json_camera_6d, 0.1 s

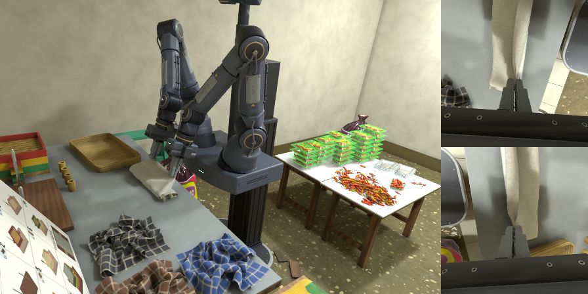R -268 36 1235, -34 93 15, -69 -14 -71, 2. L -173 94 1124, -34 93 15, 69 14 71, 2. Base. Camera 1390, 7 -92 -39
{"right": {"position": [-0.268, 0.036, 1.235], "rotation": [0.639, 0.347, -0.687, -0.690, -0.138, -0.711], "gripper": 0.002}, "left": {"position": [-0.173, 0.094, 1.124], "rotation": [-0.637, -0.343, 0.690, 0.692, 0.141, 0.708], "gripper": 0.002}, "base": [0.000, 0.000, 0.000]}

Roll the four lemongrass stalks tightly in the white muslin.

{"right": {"position": [-0.261, 0.049, 1.247], "rotation": [0.635, 0.346, -0.691, -0.672, -0.194, -0.715], "gripper": 0.003}, "left": {"position": [-0.166, 0.106, 1.135], "rotation": [-0.638, -0.341, 0.691, 0.671, 0.195, 0.716], "gripper": 0.003}, "base": [0.000, 0.000, 0.000]}
